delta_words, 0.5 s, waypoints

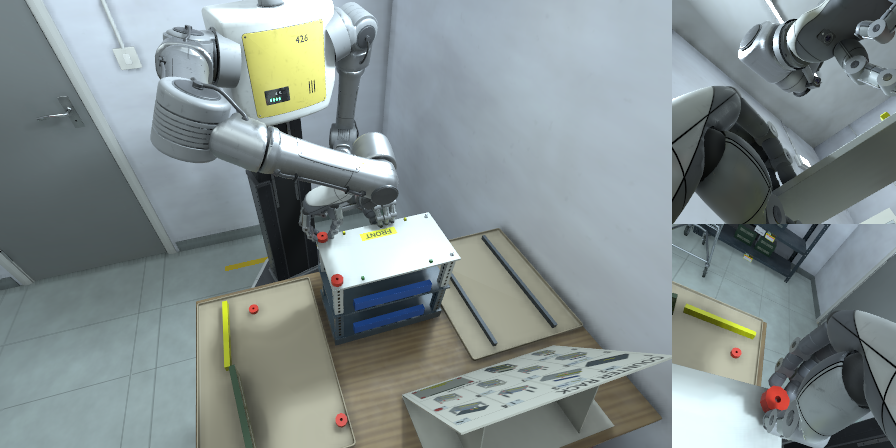R -45 596 563, 0 100 0, -100 0 5, 19, tips 16 33 135, 26 70 136, 7 67 136, -11 44 71. L 102 600 597, 27 10 -96, -2 100 9, 25, tips 11 -2 133, 22 -42 120, 5 -43 116, -11 -41 114. Base. Camera 871, -2 71 71, 100 2 0

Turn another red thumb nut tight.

R right 0 tipaway 0 close 17t503524491i498486495m499489495r500500495 L right 0 tipaway 0 close 1t500501500i500501500m500500500r501501502 B500500500
